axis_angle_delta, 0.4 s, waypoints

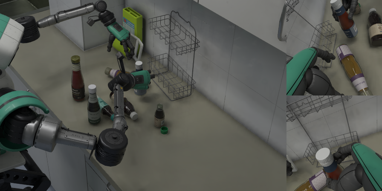R 639 -37 137, 37 74 -56, 90 -44 1, 36, tips 13 25 124, 24 73 125, 7 79 125, -10 43 56, -22 42 51. L 671 157 135, 0 1 -100, -40 92 1, 95, tips 15 8 124, 23 -102 126, 6 -102 125, -10 -40 66, -21 -39 59. Camera -303 -1362 1287, 47 64 -61, 81 -58 1

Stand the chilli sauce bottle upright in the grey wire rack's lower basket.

right position: 1.4 -0.5 4.2; rotation: 0.13 -0.33 -0.93 13.4; gripper: 2.1; thumb: 0.9 4.1 -1.9; index: -0.3 -2.1 -0.6; middle: -0.1 -2.2 -0.6; ring: 0.0 0.0 0.0; little: 0.0 0.0 0.0
left position: -0.1 0.0 0.0; gripper: 9.5; thumb: 0.0 0.0 0.0; index: 0.0 0.0 0.0; middle: 0.0 -0.1 0.0; ring: 0.0 0.0 0.0; little: 0.0 0.0 0.0
